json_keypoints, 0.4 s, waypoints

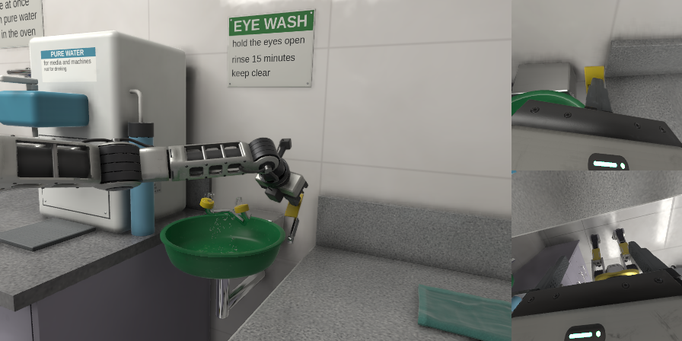R 337 51 1154, 0 0 -100, 0 -100 0, 110. L 336 875 1010, 9 78 -62, 96 -22 -14, 0. Camera 626 17 1227, -42 89 -16, 90 43 3
{"right": {"points": [337.2, 51.2, 1274.4, 337.3, 116.4, 1154.5, 337.3, -13.6, 1154.3]}, "left": {"points": [325.4, 781.0, 1083.7, 345.8, 872.8, 1008.4, 326.5, 877.2, 1011.2]}}

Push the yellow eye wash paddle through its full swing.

{"left": {"points": [325.8, 788.7, 1076.8, 346.2, 880.7, 1001.8, 326.9, 885.1, 1004.6]}}
